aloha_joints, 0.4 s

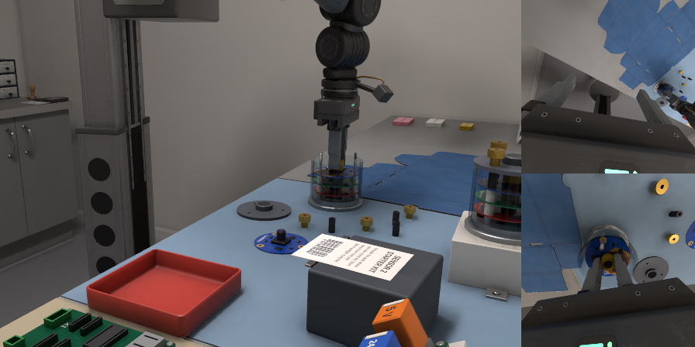R joints 83 42 -114 96 -62 -8 -22, 490 -335 905, 0 0 -100, -26 -97 0, 23. L joints 121 -4 -127 57 -75 47 147, 626 91 1248, 0 0 -100, 0 -100 0, 110. Torso joints 866. Base. Camera 515 -1281 1130, -17 95 -26, 98 18 1
[2.112, -0.063, -2.216, 0.998, -1.312, 0.813, 2.558, 1.00, 1.453, 0.742, -1.998, 1.683, -1.080, -0.139, -0.384, 0.21, 0.866, 0.000, 0.000, 0.000]

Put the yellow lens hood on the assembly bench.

[2.118, -0.067, -2.221, 0.993, -1.316, 0.823, 2.552, 1.00, 1.531, 0.764, -2.015, 1.741, -1.111, -0.105, -0.324, 0.17, 0.862, 0.000, 0.000, 0.000]
